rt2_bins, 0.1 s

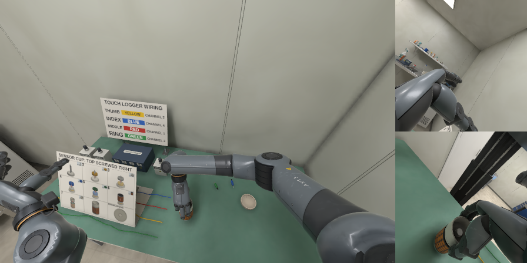R 416 6 102, 0 -1 -100, -100 4 0, 62, tips 17 7 124, 27 85 125, 6 85 125, -13 40 66. L 429 387 469, 99 12 -3, 10 -92 -38, 96, tips 17 13 122, 29 -106 123, 6 -107 125, -18 -107 121. Base. Camera 134 -11 777, 75 -10 -65, -13 -99 0

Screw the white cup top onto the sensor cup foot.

0 128 128 128 128 128 128 137 128 134 127 128 125 128 128 125 128 128 128 127 128 128 128 128 128 128 0 128 128 128 128 128 128 128 128 128 128 128 128 128 128 128
